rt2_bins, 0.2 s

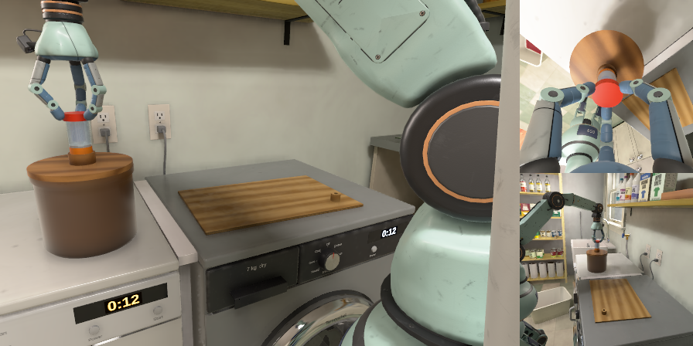R 585 78 256, 1 0 -100, -13 -99 0, 38, tips 0 -26 145, 25 15 146, -22 13 145. Base. Camera -49 359 328, 58 -77 -28, -79 -61 2

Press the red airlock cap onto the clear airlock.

0 128 128 131 128 128 128 214 128 125 130 131 130 132 125 130 131 128 128 128
